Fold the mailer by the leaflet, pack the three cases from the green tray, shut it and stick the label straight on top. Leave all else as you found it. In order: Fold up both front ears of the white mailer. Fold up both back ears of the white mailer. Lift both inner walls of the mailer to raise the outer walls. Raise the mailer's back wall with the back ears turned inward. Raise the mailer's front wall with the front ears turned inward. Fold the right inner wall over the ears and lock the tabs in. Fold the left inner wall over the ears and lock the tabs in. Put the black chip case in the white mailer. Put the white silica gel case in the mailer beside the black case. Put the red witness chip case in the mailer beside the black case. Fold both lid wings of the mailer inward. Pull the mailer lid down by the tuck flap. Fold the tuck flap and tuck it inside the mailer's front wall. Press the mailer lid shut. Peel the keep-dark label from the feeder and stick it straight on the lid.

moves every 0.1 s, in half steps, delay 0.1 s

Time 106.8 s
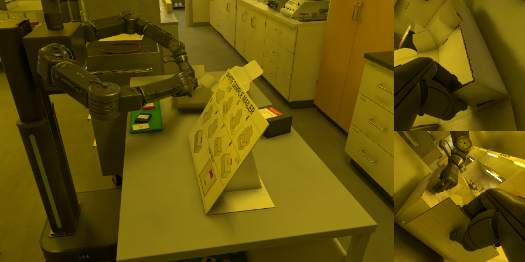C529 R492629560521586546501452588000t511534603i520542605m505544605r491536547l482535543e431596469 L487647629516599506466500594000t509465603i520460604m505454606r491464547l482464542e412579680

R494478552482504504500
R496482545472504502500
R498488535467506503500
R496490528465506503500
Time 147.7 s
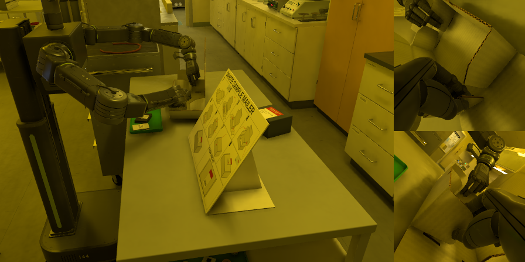C529 R483647571513588545507454588000t509537603i519544604m505548604r492536547l482535543e433603474 L495645628525596509503490600000t511466604i520458605m506455605r492464547l482465542e419590672

R494502497t499500500i500499500m500499500 L500504500t500499500i500501500m500501500
Rt500499500i500501500m500501500 Lt500501500i500499500m500499500
R494502500t500499500i499501500m499502500 L500502500t500501500i498498500m501498500
R496500501t501499499i499501499m499502499 L500498500t501501499i500496500m500498499
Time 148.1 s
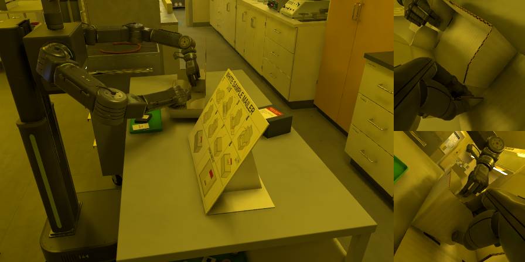C529 R483647571512588546507453588001t508534603i520547605m506549605r492536547l482535543e433603474 L495645628525597509503490599000t510469604i521458606m506454606r492464547l482465542e419590672

R496496501500500500500t501498500i500501500m500503500 L497492500t501501499i501495500m500497500
R496484501493500501500t503488500i500509500m500509500r500500501l500499502 L494482500t502507500i501487500m500492500r500500502l500501503e503484500
R497470500484502501500t504483501i500515500m500511501r500497503 L492470500t502514500i501477498m500488500r500501503
R496460498480504499500t505483501i500515500m500508501r500498505l500498505 L490460501t501511501i500482499r500502504l501502505
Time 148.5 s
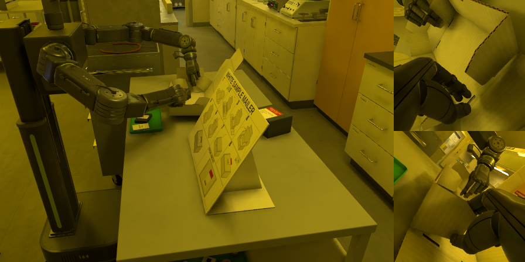C529 R483646571512589544507455589013t510528603i519552605m506555604r492536548l482535544e433602474 L495643628524597509503490599011t512474604i521452606m506449605r492464548l481466544e419589672

R497452497477506499500t502493501i501505501m500502501r500499503l500499503e518420502 L486454502499498501500t501505500i499492499r500501504l500501502
R496442490480506497500t501500500r500500502l500500503 L483444502490494507500r500500503
R496434482485506495500r500500502l500500501 L480432502483488514500t500499500r500500503l500500501
R495430466492506494500t500502500i500498500l500500501 L480426508477484519500
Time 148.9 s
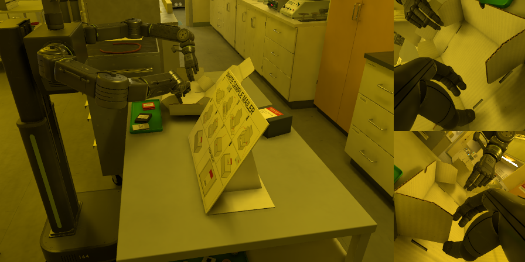C529 R483637569514593533510466593030t513518604i520561606m506560605r492534552l482533548e436590473 L493635628522597507501493600029t513481604i520439605m506441605r492466553l481467547e418585675

R496434452496506493500r500500502l500500501 L478428518474484519500r500500502
R496454432503504492500r500500502 L480446543470486512500m499500500l500500501
R497478415507502493500l501499502 L482468572470492503500r500500501l500500501
R497498404510502493500 L486492593472496496500l500500501e461522534
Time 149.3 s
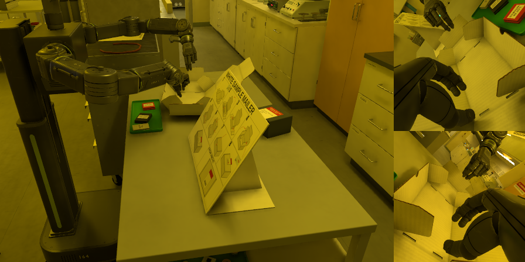C529 R483627560520593531511467594028t513519604i520560606m506560605r492534555l481533549e430583467 L490623632513599492492509599028t513481604i520440605m505441605r492466555l482467548e414583678

R499506400511502495500l501500501 L487504603473498492500l501500502e465520530
R500510398513502493500 L489510604475498488500
R499510402511500495500 L490510597478500488500
R499506432507500496500 L491508566485500492500
